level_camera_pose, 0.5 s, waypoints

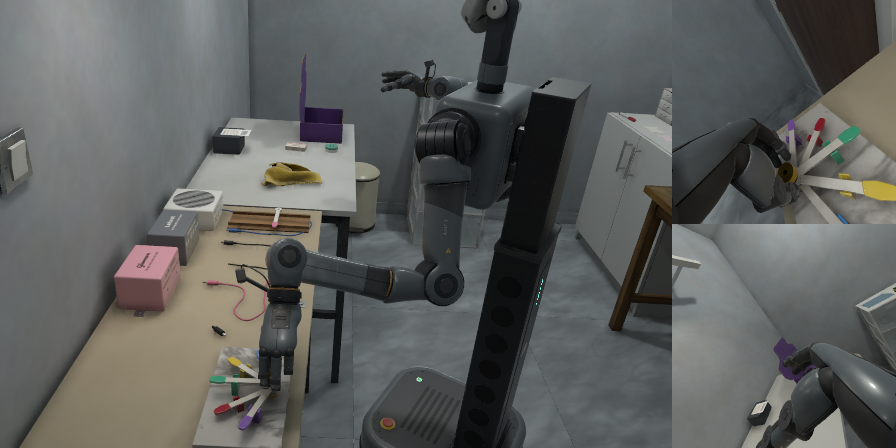R 187 433 1853, -96 26 13, 11 -10 99, 96, tips 17 -13 122, 29 106 123, 6 107 125, -18 107 121. L -83 746 802, 0 100 -1, 0 1 100, 32, tips 17 -23 124, 26 -71 125, 6 -71 124, -13 -40 67. Camera 818, 2 46 89, 100 -5 0
R547608713404526513511490599096t500500500i500500500m500500500r500500500 L479687450500600499500501600032t500500500i500500500m500500500r500500500

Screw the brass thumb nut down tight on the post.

L479687451500600499504501600023t500498500i500508500m500508500
